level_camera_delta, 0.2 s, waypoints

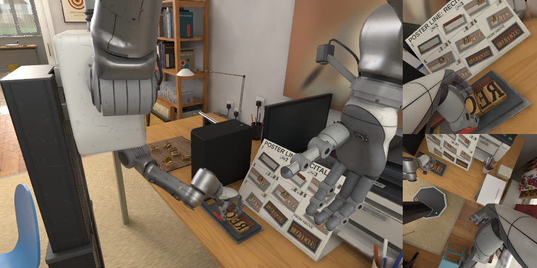R 146 223 307, -74 61 -28, 57 79 22, 104, tips 9 -10 133, 25 112 135, 7 113 135, -11 113 131. L 121 713 822, 5 100 4, -84 6 -54, 46, tips 13 -19 134, 25 -81 135, 7 -81 135, -11 -47 60. Base. Camera 750, 0 40 92, 100 0 0

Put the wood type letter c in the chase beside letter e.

R500500500t500500500i500500500m500500500r500500500 L501500499500500500485t501487498i499506499m500505498r500501500 B500500500
